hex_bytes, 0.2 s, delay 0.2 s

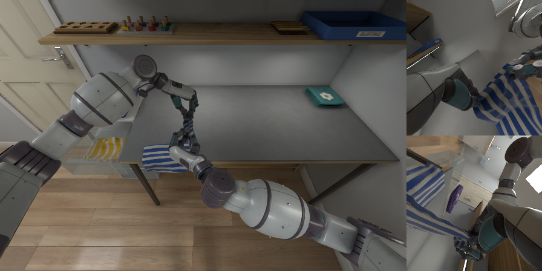R -64 464 413, 6 7 100, -99 -10 7, 0, tips 18 40 153, 29 54 152, 6 56 152. L -63 474 545, 17 99 0, -98 17 -6, 0, tips 23 -48 155, 31 -67 156, 4 -58 153. Base. Head 0 49. Camera 1492, 0 75 66, 100 0 0

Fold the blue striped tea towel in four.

800800800800800800FFF8008008008008008008008008008038057FE800800800FFF800800800800800800800800800800800800800800
